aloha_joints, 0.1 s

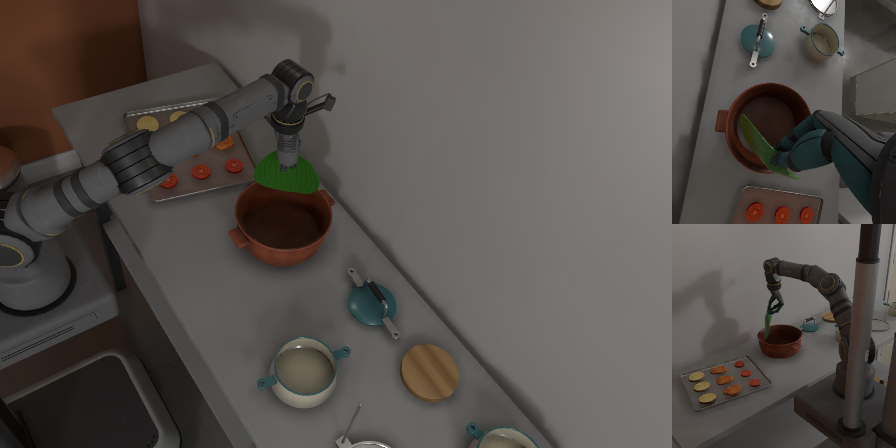R joints 31 52 56 54 138 -92 -41, 593 -41 207, 35 45 -82, -51 -64 -58, 0, tips 12 33 105, 19 39 104, 4 40 106. Torso joints 575. Base. Camera 51 -738 1082, 46 44 -77, 80 -58 15
[0.541, 0.907, 0.974, 0.935, 2.414, -1.606, -0.719, 0.00, 0.012, 0.033, 0.105, 0.019, 0.039, 0.104, 0.004, 0.040, 0.106, 0.575, 0.000, 0.000, 0.000]

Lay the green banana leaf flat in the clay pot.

[0.570, 0.939, 0.959, 1.032, 2.397, -1.499, -0.690, 0.00, 0.014, 0.047, 0.100, 0.017, 0.032, 0.101, 0.003, 0.036, 0.103, 0.575, 0.000, 0.000, 0.000]
